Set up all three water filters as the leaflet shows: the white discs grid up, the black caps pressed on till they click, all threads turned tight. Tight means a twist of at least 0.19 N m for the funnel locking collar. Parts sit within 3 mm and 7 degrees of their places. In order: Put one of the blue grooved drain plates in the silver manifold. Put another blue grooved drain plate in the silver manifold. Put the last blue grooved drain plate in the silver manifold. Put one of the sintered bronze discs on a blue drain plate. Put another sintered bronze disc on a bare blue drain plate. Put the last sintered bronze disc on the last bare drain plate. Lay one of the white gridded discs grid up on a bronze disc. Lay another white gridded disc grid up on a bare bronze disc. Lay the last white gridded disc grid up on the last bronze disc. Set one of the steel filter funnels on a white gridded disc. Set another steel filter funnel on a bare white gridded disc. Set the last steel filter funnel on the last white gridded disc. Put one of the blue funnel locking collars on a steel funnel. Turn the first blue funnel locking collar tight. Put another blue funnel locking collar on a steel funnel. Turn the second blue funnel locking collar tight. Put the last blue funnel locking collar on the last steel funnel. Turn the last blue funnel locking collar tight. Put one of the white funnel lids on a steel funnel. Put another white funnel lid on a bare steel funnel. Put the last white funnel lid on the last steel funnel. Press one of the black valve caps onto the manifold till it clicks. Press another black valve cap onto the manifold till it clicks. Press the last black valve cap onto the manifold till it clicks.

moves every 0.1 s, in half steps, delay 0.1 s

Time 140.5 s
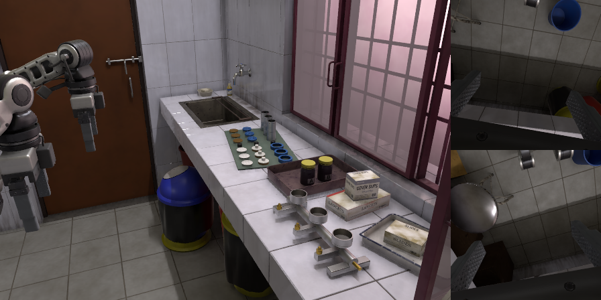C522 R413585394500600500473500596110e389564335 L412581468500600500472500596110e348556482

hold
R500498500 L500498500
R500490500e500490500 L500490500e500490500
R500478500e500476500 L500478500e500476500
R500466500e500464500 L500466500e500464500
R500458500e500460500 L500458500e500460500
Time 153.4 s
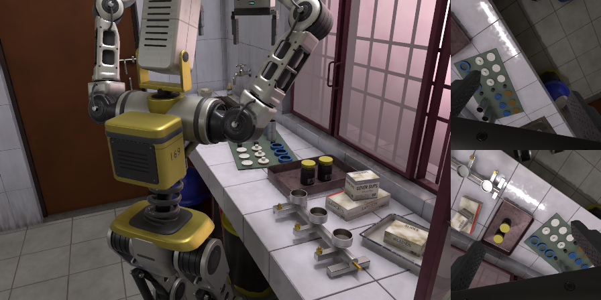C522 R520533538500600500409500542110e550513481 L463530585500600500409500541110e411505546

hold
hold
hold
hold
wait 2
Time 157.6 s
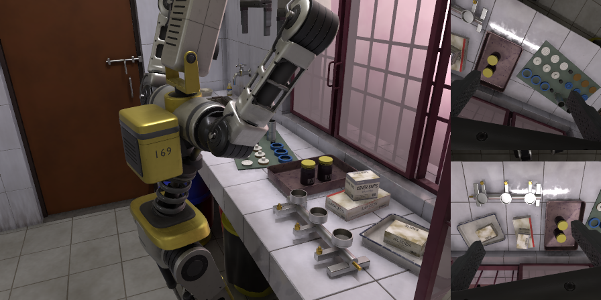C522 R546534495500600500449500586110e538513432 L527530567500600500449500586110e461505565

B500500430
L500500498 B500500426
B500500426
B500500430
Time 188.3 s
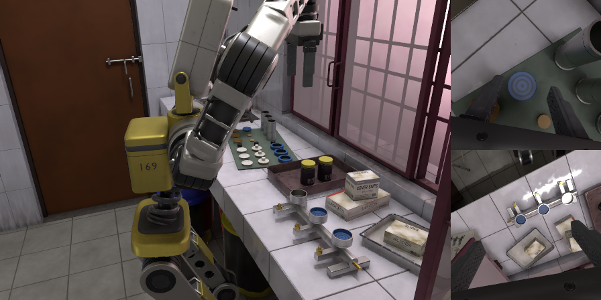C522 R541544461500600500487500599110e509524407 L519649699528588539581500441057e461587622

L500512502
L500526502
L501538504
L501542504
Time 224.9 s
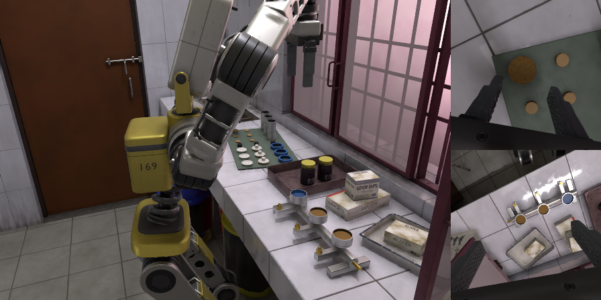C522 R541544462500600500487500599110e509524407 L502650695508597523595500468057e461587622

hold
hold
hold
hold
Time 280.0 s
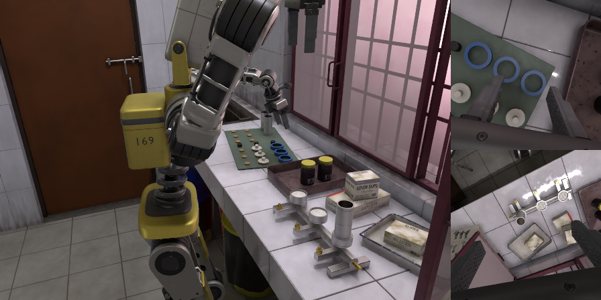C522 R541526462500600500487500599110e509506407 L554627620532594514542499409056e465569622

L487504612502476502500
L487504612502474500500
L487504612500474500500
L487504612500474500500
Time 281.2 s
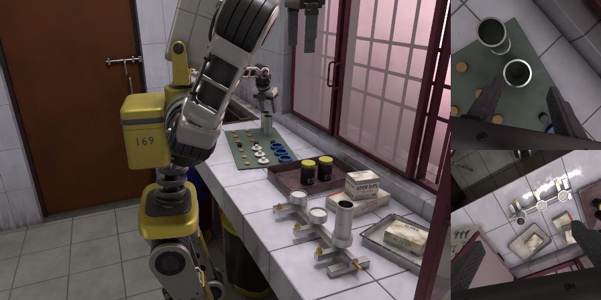C522 R541526462500600500487500599110e509506407 L545633684520594527581500441056e482571620

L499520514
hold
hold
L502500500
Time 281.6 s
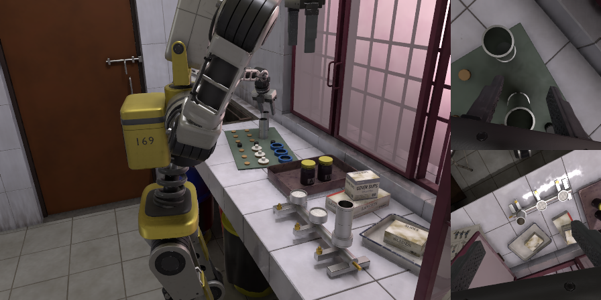C522 R541526462500600500487500599110e509506407 L545636685520594528581500441056e484572619

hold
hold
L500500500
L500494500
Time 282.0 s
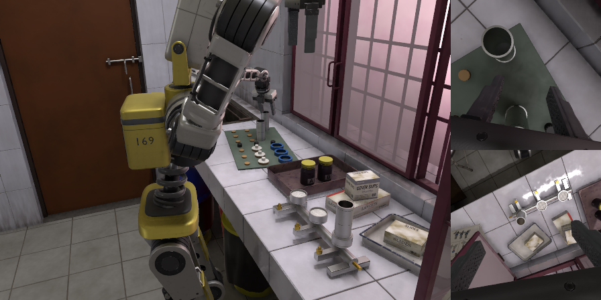C522 R541526462500600500487500599110e509506407 L545636686520594528581500441056e485572619

L500482500
L500464500
L500444500
L500436500
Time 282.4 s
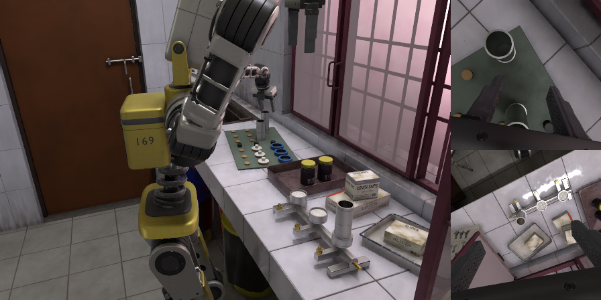C522 R541526462500600500487500599110e509506407 L545628686520594528581500441056e483570619

L500446500498500500500
L500464500
hold
hold
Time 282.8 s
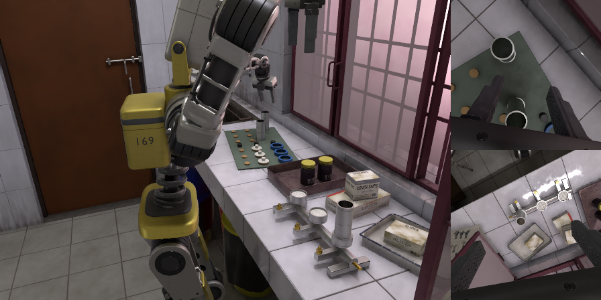C522 R541526462500600500487500599110e509506407 L545620686520594527581500441056e483567619

L500500500
hold
L497504496
L492514487
L483526477
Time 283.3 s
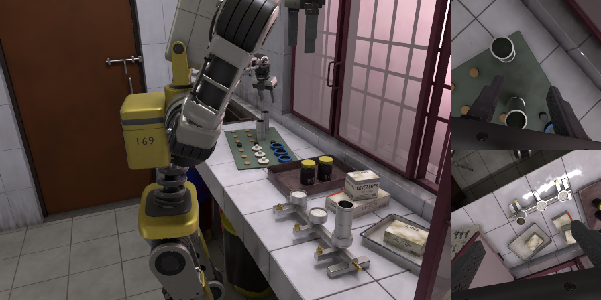C522 R541526462500600500487500599110e509506407 L545621684520594527581500441056e481568620

L472542460
L466554447500500500500
L462560438
L465566444
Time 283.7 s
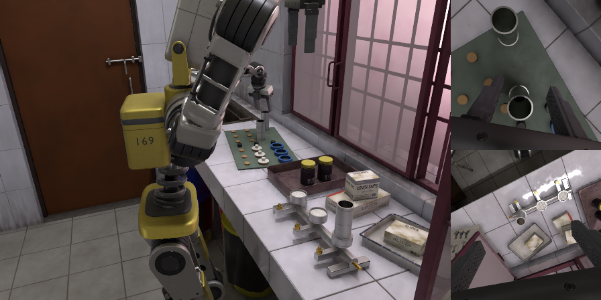C522 R541526462500600500487500599110e509506407 L538632674520594528581500441056e466569622

L475572462
L488566480
L497552493
L502532498
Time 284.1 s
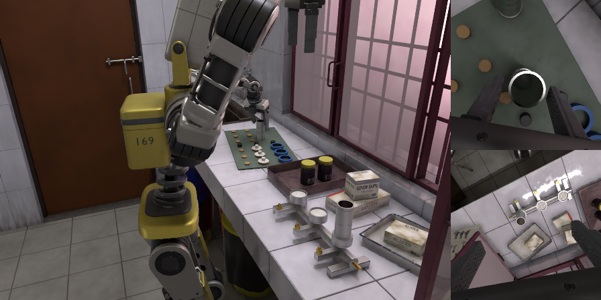C522 R541526462500600500487500599110e509506407 L535645669520594528581500441056e463570622

L500514500
hold
hold
L500500500500500500478
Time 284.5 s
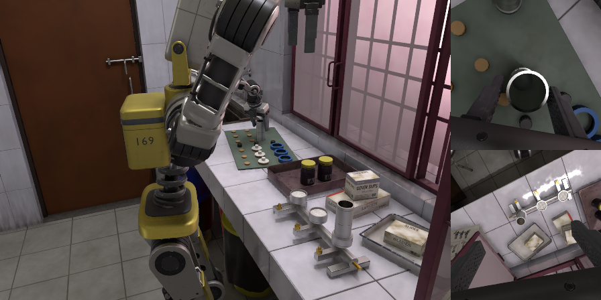C522 R541526462500600500487500599110e509506407 L535647669520594527581500441056e464570622

hold
L500500500
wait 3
L500480500
L500458498
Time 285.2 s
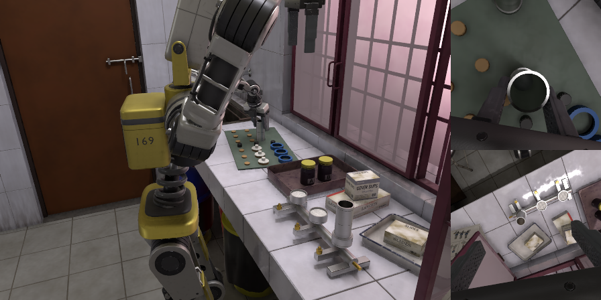C522 R541526462500600500487500599110e509506407 L535647669520594527581500441042e464570622

L502428491
L503408481
L506406458
L510418435
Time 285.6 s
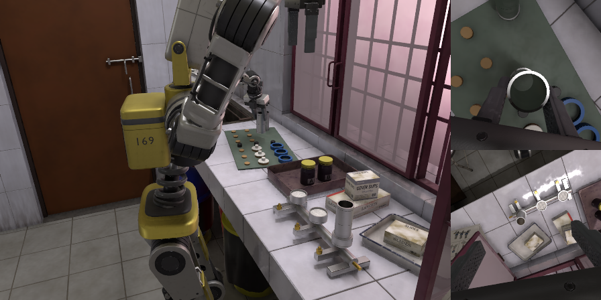C522 R541526462500600500487500599110e509506407 L535631666520594528581500441042e458568621

L514442412500504500500
L515466397500506500500
L514486390500508500500
L515496387
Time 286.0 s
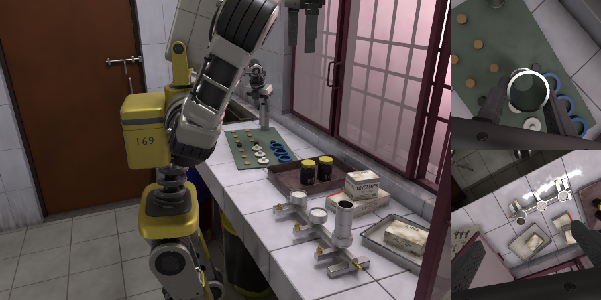C522 R541526462500600500487500599110e509506407 L538621644521594527579500438042e455567621

L515500387498506500500
L517500387498506500500
L517498387500506500500
L515500387500506500500
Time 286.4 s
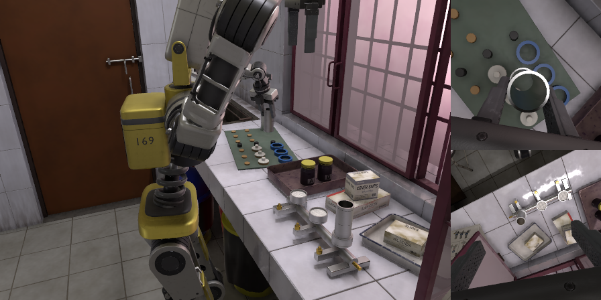C522 R541526462500600500487500599110e509506407 L541621623522594526577500436042e459568621

L515500387
Re502500500 L515500387498504500500e561496499
L516498389500506500500e571492497
L516496389500506500500e579492489
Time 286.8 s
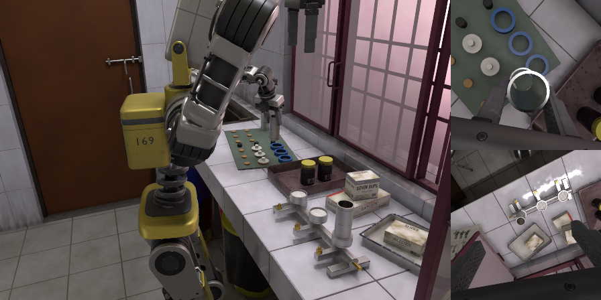C522 R541526462500600500487500599110e509506407 L545620596523594526574500433042e472567621

L513500388500506500500
L516500389500506500500
L516500389
L516498389498504500500
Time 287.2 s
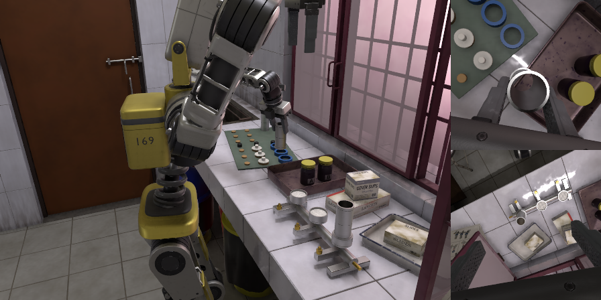C522 R541526462500600500487500599110e509506407 L548621575524594525571500430042e492567617

L515498387498506500500e602494446
L515498387500506500500
L516498389500506500500
L516498389500506498500
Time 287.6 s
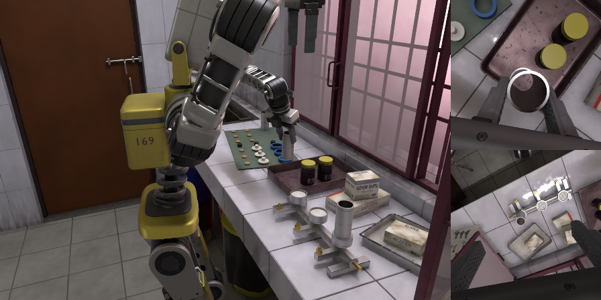C522 R541526462500600500487500599110e509506407 L552620552525594524569500428042e514567603

L514498390500506498500
L514498390e572498407
L514500390498504500500e563496403
L516498389498506500500
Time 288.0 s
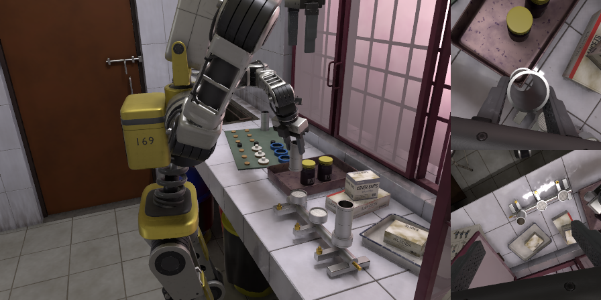C522 R541526462500600500487500599110e509506407 L555620528526594523567500425042e530567584

L515498387500506500500e545484396
L516498389500506500500e537476391
L516498389500506498500e527484393
L514500390498506498500e517494397
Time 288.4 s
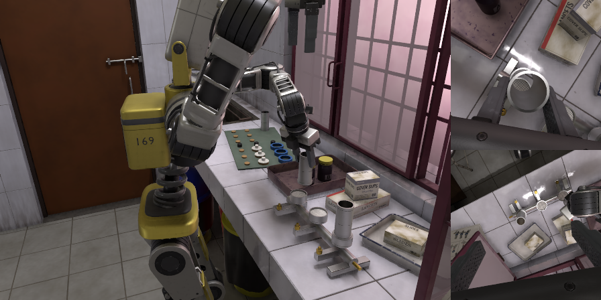C522 R541526462500600500487500599110e509505407 L559620504526594522563501423042e538564561

L513506394500506500500
L514512404500506500500
L511522431
L507526462
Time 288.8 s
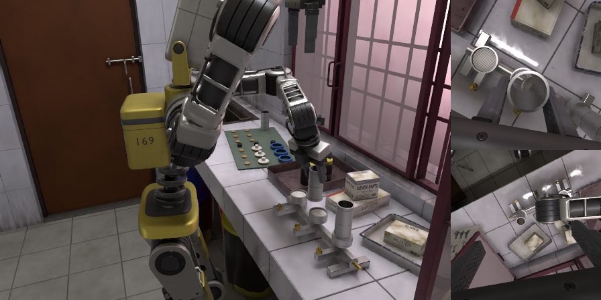C522 R541526461500600500487500599110e509506407 L561623483527594521560501420042e539565541

L503518485
hold
hold
hold
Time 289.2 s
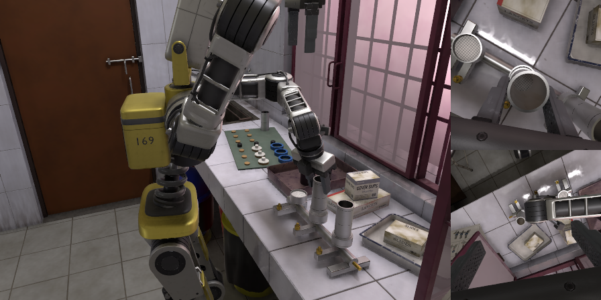C522 R541526462500600500487500599110e509506407 L562626479527594521560500420042e539567539

hold
hold
L500500502
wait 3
L500502500505500493500
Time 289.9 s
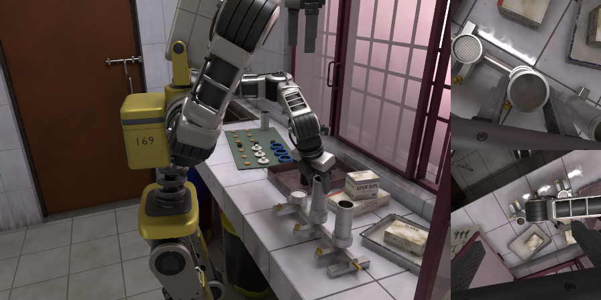C522 R541526462500600500487500599110e509506407 L562626480527594521560500420042e539567540

L500506498510500486500
L495506495511500484500
L493506493510500486500
L493506495506500491500
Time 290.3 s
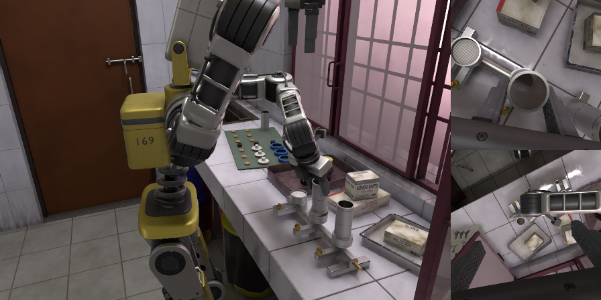C522 R541526461500600500487500599110e509506407 L561628479537589527560500420042e539566535

L496506499
L496502499
L497500496500500502500
L498498498499500504500
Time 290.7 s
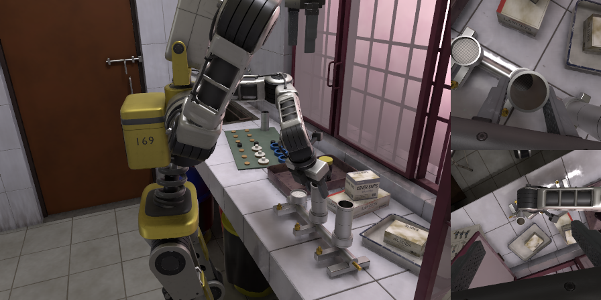C522 R541526462500600500487500599110e509506407 L561629478538588528560500420042e539567534

L500500500495500505500
L505500503492500510500
L507502507490500512500
L507504507492500512500
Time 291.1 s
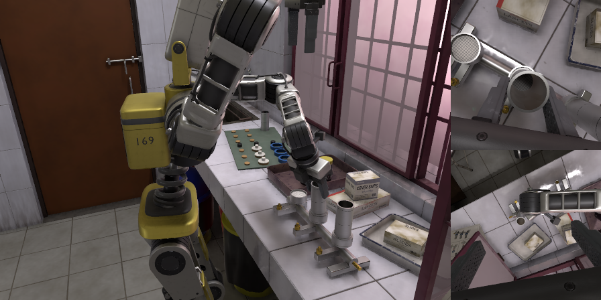C522 R541526462500600500487500599110e509506407 L562629479532592523560500420042e539568537

L507504505494500509500
hold
hold
hold
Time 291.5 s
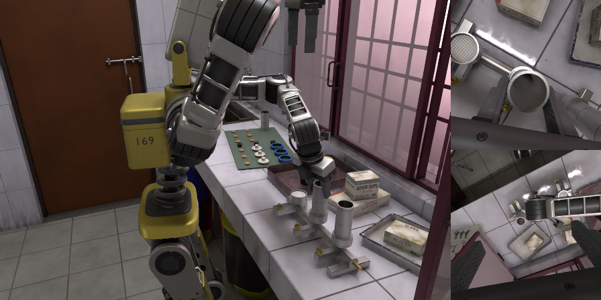C522 R541526461500600500487500599110e509506407 L562630480528594521560500420042e539569539

hold
L500500500
L500504500500500500513
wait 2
L498500500
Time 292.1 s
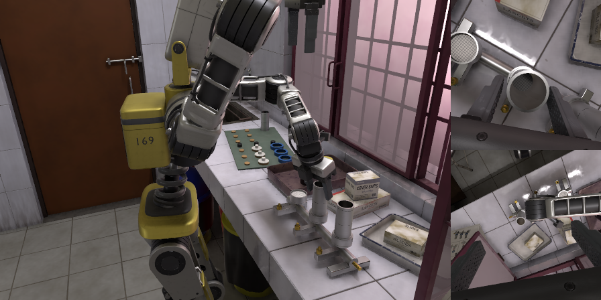C522 R541526462500600500487500599110e509506407 L562630480528594521560500420055e539569539

hold
hold
hold
L500480500
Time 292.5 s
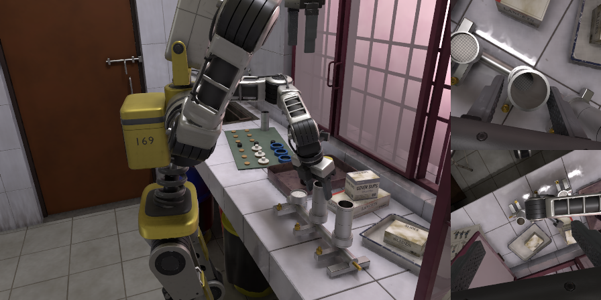C522 R541526462500600500487500599110e509506407 L562630480528594521560500420055e539569539

L501458504
L499438518
L498432541502498500500
L494454574504494499500
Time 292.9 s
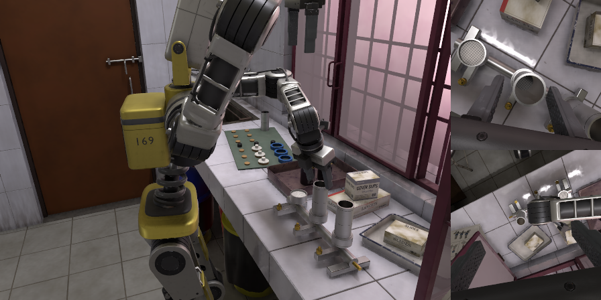C522 R541526461500600500487500599110e509506407 L562619484528594521561500420055e540563544

L493484601504492497500
L491498616506490497500e488472600
L492500618506490497500e480466599
L489500616506490497500e474478599
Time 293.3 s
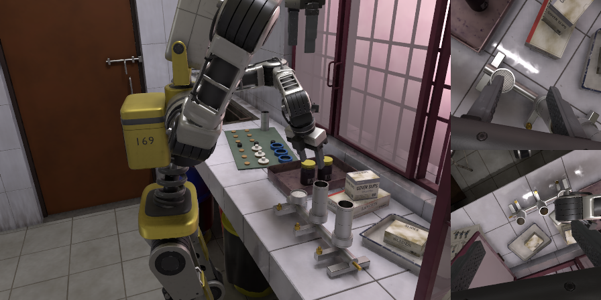C522 R541526462500600500487500599110e509506407 L560616507529592526566501425055e537557564

L489502616506492497500
L492500618507492497500
L491500616507490497500
L491500616506490497500
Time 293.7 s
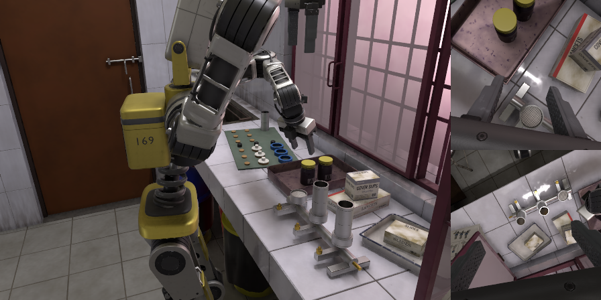C522 R541526462500600500487500599110e509506407 L558616531530590531570502429055e529556584

L491500616506490497500
L491500616506490497500e432498580
L489500616506492497500e423500578
L489498616506492497500e418502570
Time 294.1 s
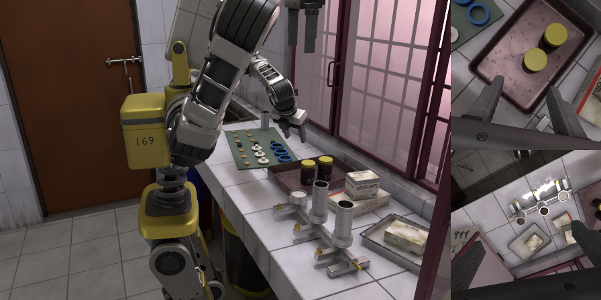C522 R541526461500600500487500599110e509506407 L556616559530588537575502434055e514557603

L491498616506490497500
L491500614506490497500
L491498616506490497500
L489498616507492497500
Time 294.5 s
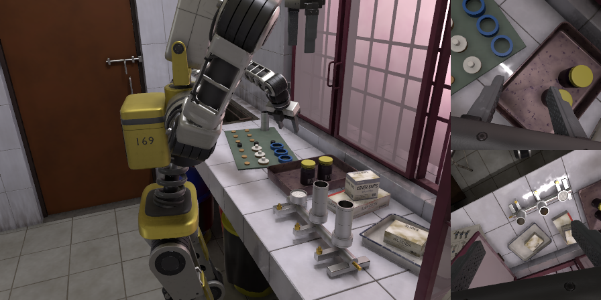C522 R541526462500600500487500599110e509506407 L554616581529586541579503439055e495559615

L491500616507492497500
L491500614506490497500
L491500614505490495500
L489498616505492495500
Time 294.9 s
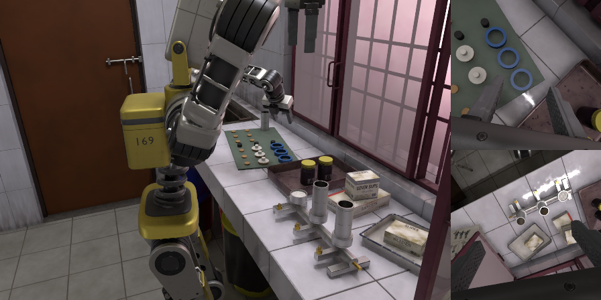C522 R541526462500600500487500599110e509506407 L552616605528584547583503445055e477564621

L489498616506492497500
L491498616506490497500
L491500614505490495500
L489500614507492495500
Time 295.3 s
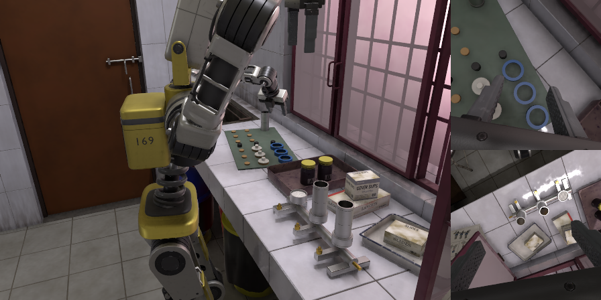C522 R541526462500600500487500599110e509506407 L549616630527581551587502450055e465567622

L489498614507492497500
L491498616506490497500
L491498614505490495500
L491498614505492495500
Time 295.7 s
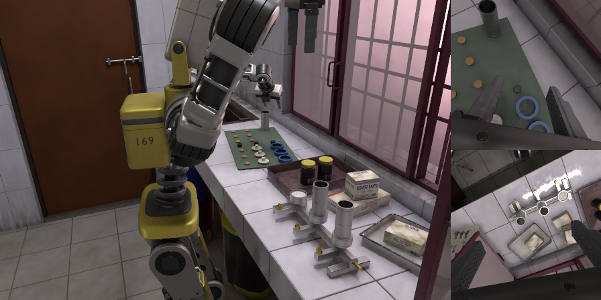C522 R541526462500600500487500599110e509506407 L547616655526578556590502456055e461568622

L489498614505492495500
L491500614505492495500
L493500613506490497500
L493502613507488495500
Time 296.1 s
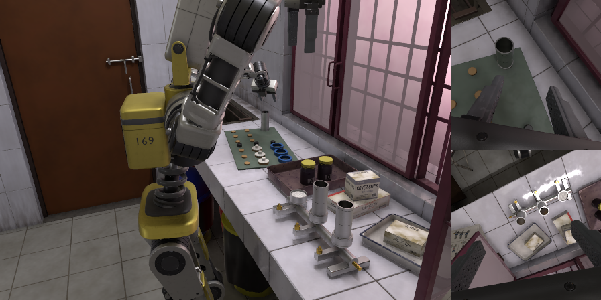C522 R541526462500600500487500599110e509506407 L544616683523575561593501463055e464568622

Re500500500 L492510609509488494500e547492499
L493534595505492495500
L498552576
L498560545
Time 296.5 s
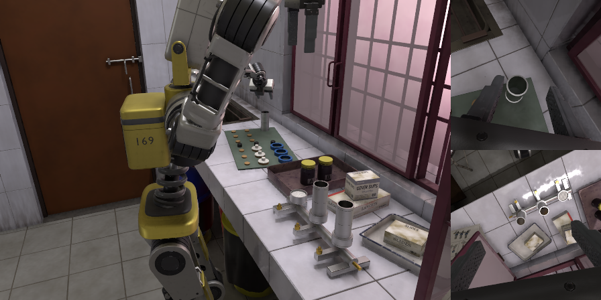C522 R541526462500600500487500599110e509506407 L542624702522573565595500468055e475567621

L502548520502500500500
L505528503
hold
hold
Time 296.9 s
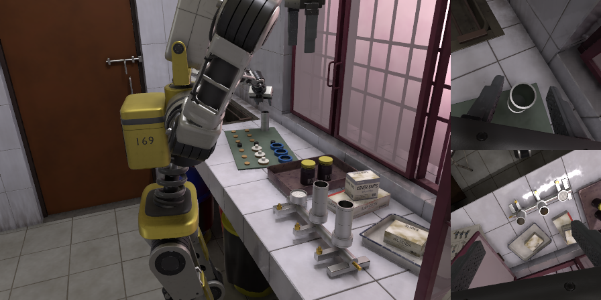C522 R541526461500600500487500599110e509506407 L542629703522572565595500468055e479569620

hold
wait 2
L500502498
hold
hold
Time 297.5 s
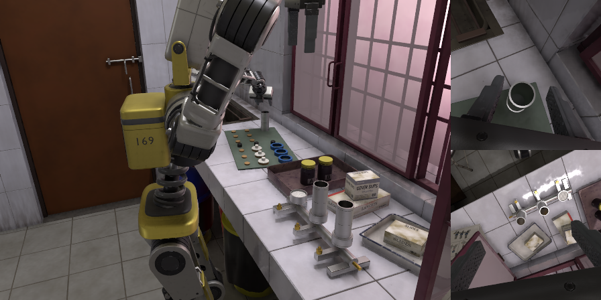C522 R541526462500600500487500599110e509506407 L542629703522572565595500468055e479569620

hold
L502518500
L502540502
L503564506
L503574507
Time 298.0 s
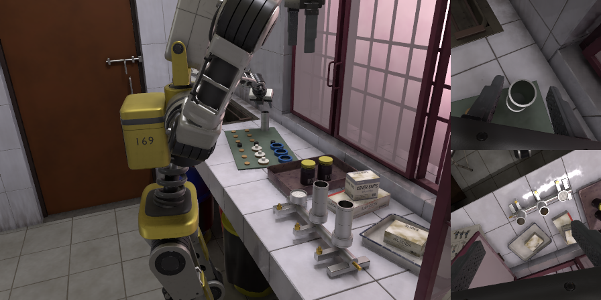C522 R541526461500600500487500599110e509506407 L543635703522573565595500468055e482573620

L505564503
L502544502
L500522502
hold
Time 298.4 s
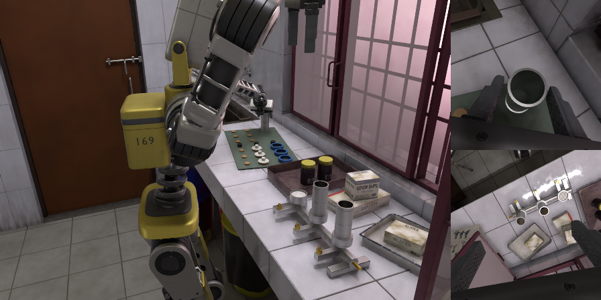C522 R541526462500600500487500599110e509506407 L543647704522573565595500468055e488579617

hold
hold
L500500500
L500500500500500500478
hold
